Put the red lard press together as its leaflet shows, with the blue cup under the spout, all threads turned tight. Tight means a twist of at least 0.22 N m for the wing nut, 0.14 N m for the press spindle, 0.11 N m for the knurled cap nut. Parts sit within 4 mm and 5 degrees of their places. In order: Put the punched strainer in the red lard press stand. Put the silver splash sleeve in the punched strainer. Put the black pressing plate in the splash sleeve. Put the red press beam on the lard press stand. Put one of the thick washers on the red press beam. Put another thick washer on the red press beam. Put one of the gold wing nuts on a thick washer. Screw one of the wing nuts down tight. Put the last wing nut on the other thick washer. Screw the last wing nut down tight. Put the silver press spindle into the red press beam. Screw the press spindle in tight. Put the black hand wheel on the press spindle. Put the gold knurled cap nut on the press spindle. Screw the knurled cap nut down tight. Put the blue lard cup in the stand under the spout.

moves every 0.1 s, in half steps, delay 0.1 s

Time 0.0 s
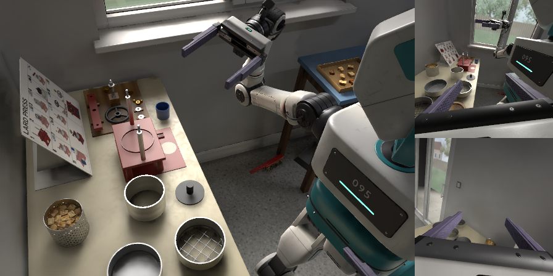C546 R504619428435511425424482563128e545685493 L562663330468527591587471539128e636698266

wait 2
R498502498500500498500
R496504492500500496500
R493508488500498492500e492496496
R491510485497498488500e488496495
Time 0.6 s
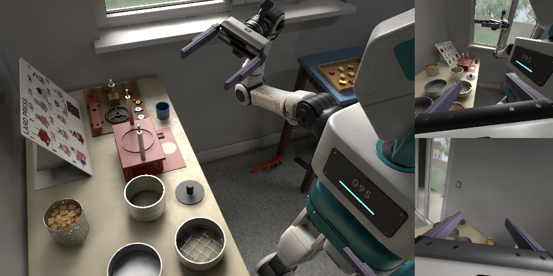C546 R504619427435513425424484563128e545684493 L562663330468527591587471539128e636698266

R489514481497498486500e488494495
R487518477499498482500e486492495
R484520473499498480500e484490493
R484524469499498478500e481490491
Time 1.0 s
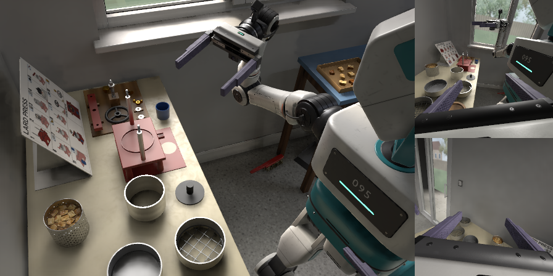C546 R501623423438519424422494562128e542683492 L562663330468527591587471539128e636698266

R484528467501498476500e482488493
R482532465500500472500e482486493
R482536463500502470500e479484491
R484538463502504470500e479484491
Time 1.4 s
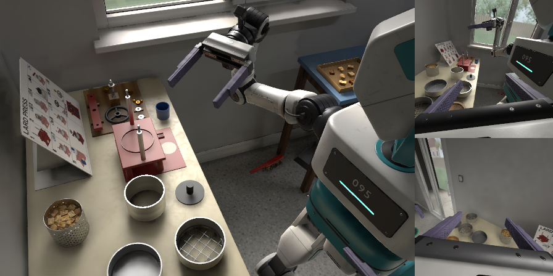C546 R497629415444531423422510561128e538680490 L562663330468527591587471539128e636698266

R484542463504506470500e479480491
R484546465506508468500e480480493
R482550467506510468500e479480489
R482552469508512467500e482480493
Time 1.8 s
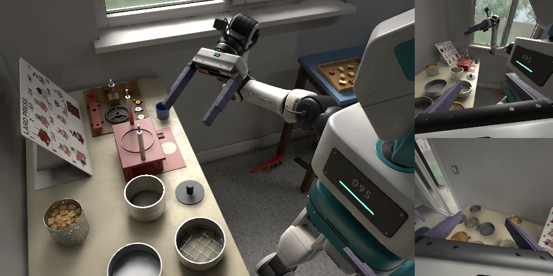C546 R493639407450546427429527566128e533676489 L562664330468527591587471539128e636698266

R484556473508516467500e484478493
R485558479510518469500e486478495
R485560485510520469500e488478495
R485560491510524471500e488476493
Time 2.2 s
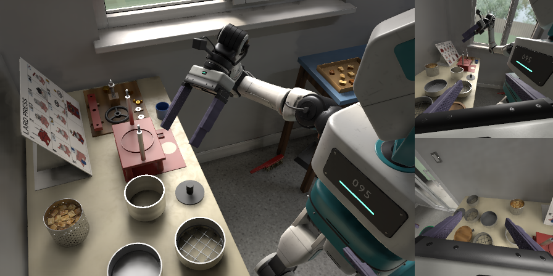C546 R490651402454563437446537576128e530671487 L562663330468527591587471539128e636698266

R486560497512526473500e488478495
R486560503512526475500
R485560511512528475500
R487560515513528477500e496480500
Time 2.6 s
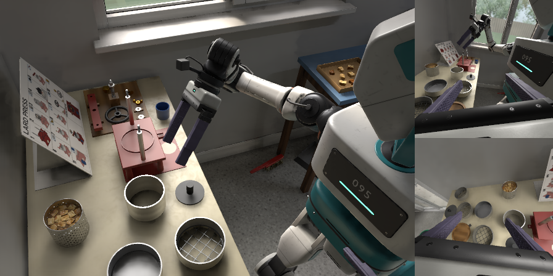C546 R486665402458577452471539587128e527666486 L562664330468527591587471539128e636698266

R487556519513530481500e498478502
R489554523513530483500e498484502
R490550527511528485500e500486502
R490546529511528487500e502484506
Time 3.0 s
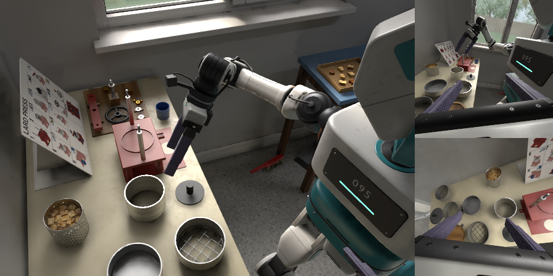C546 R484677406461587469497532595128e526662486 L562664330468527591587471539128e636698266

R492542531511528489500e502486506
R494538530511526491500e502488506
R496534528509522491500e500490500
R498528526508520494500e502494504
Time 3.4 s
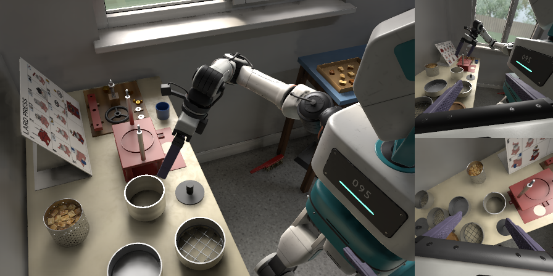C546 R482686413463592484519524595128e527659487 L562663330468527591587471539128e636698266

R497524524508518496500e502492504
R497520520506516496500e500492500
R497516516504512496500e502494504
R499512512504508498500
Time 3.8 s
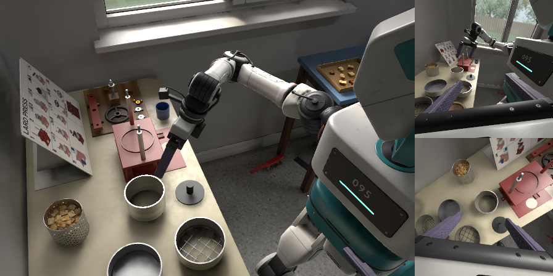C546 R482691418466594493532519593128e527657488 L562664330468527591587471539128e636698266

R500506508
R500504504502502500500
hold
hold
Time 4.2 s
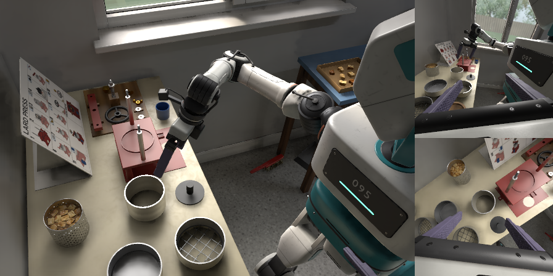C546 R481693419466594496535517592128e527657488 L562663330468527591587471539128e636698266

hold
B500500498
B500500494
B500500488
B500500482
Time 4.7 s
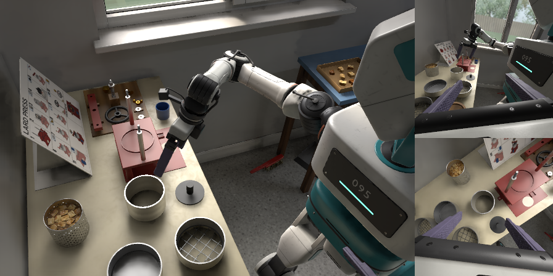C546 R482693420466594496536517592128e528657489 L562663330469527591588471538128e635698266

B500500476
B500500470
B500500464
R500500502 B500500459
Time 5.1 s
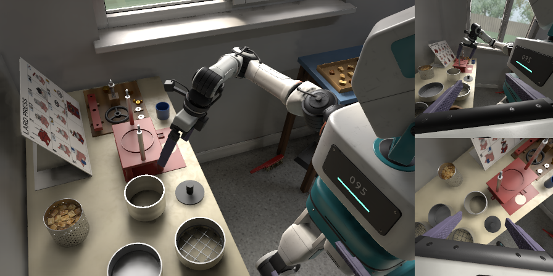C546 R484693430466594498542517589128e536657495 L558663335476527593590471532128e627698265

B500500454
L500500502 B500500449
B500500444
B500500439
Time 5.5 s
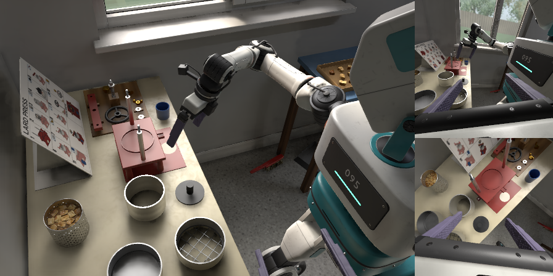C546 R492693449466594503554517582128e552657506 L551663344489527596594471519128e610698266

R502500502 B500500435
L498500500 B500500432
B500500429
L500500500 B500500425
